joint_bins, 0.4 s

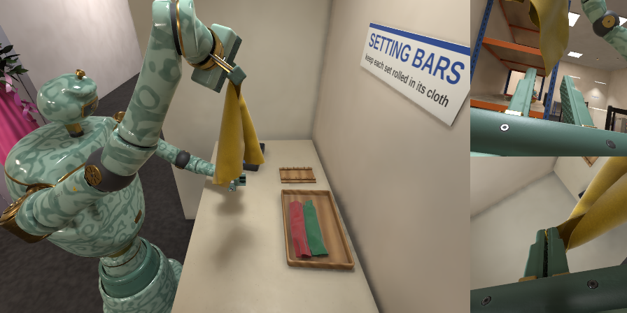R joints 123 5 -25 37 117 -121 -57, 585 -59 630, 38 74 -56, -44 -38 -81, 2. L joints 45 17 -39 70 -40 78 -127, 533 24 234, 1 -82 58, -100 0 1, 31. Torso joints 326. Base. Camera 616 -607 786, -8 82 -57, 100 5 -5

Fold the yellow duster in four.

129 128 129 125 129 127 126 0 136 117 126 124 127 123 132 71 128 128 128 128
